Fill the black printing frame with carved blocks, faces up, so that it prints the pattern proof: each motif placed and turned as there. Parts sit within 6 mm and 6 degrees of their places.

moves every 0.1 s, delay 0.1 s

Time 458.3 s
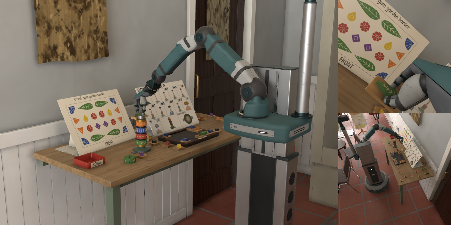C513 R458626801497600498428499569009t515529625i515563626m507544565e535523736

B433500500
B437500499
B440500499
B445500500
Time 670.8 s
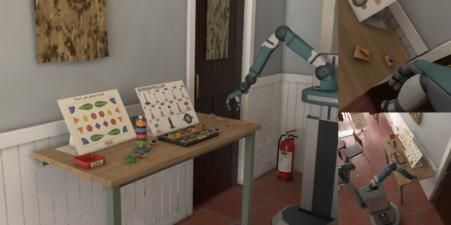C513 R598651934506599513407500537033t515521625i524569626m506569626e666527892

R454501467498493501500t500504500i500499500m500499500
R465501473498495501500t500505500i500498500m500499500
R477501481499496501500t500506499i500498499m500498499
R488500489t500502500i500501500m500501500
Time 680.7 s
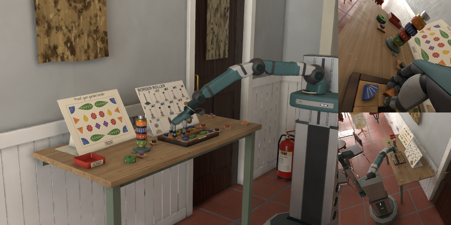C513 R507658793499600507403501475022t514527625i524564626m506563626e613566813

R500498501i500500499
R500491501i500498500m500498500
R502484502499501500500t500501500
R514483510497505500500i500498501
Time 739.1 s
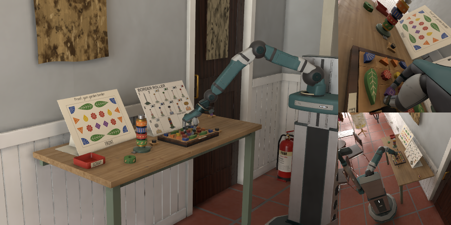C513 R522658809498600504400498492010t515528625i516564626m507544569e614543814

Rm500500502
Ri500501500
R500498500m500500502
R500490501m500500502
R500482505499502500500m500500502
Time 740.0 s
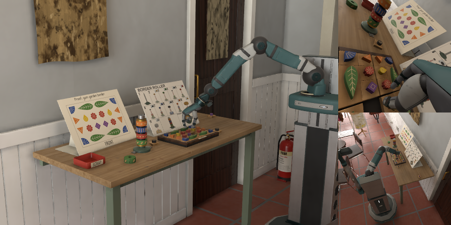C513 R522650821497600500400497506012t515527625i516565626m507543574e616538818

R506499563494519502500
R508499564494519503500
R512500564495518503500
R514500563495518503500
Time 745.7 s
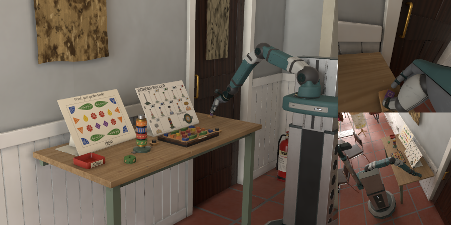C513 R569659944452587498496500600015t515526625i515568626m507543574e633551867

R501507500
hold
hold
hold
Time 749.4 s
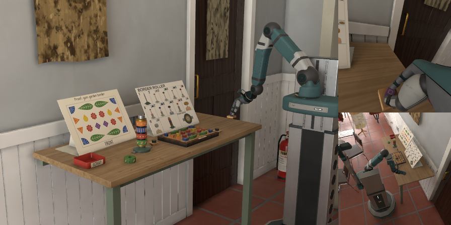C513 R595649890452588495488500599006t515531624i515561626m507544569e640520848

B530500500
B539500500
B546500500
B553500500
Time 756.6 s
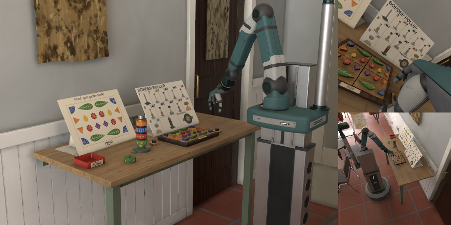C513 R558624810500600500444500583040t515509625i515584626m506543574e603497749

hold
hold
hold
hold
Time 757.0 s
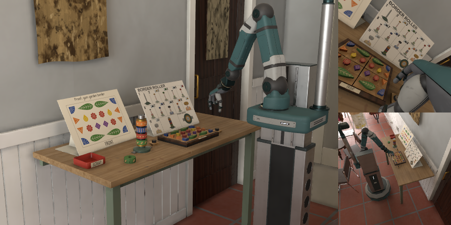C513 R558624810500600500444500583040t515509625i515584626m506543574e603497749

hold
hold
hold
hold
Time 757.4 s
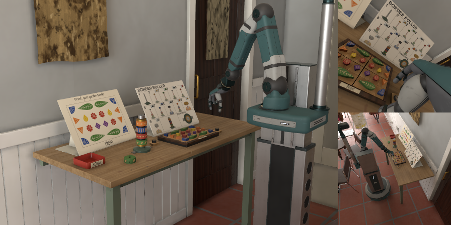C513 R558624810500600500444500583040t515509625i515584626m506543574e603497749

done
